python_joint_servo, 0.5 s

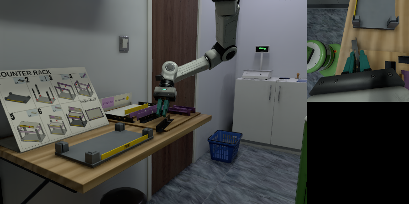R joints 70 54 -132 107 -102 53 -75, 523 147 69, -27 54 -80, 89 45 0, 16. Torso joints 588. Base. Camera -191 927 318, 69 -70 -18, -71 -70 0
arm.servo_j([1.217, 0.951, -2.306, 1.871, -1.772, 0.928, -1.307])
arm.gripper.move(0.016)
torso.move(0.588)
base.move(0.000, 0.000, 0.000)

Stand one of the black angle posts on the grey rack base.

arm.servo_j([1.189, 0.886, -2.346, 1.801, -1.821, 0.876, -1.297])
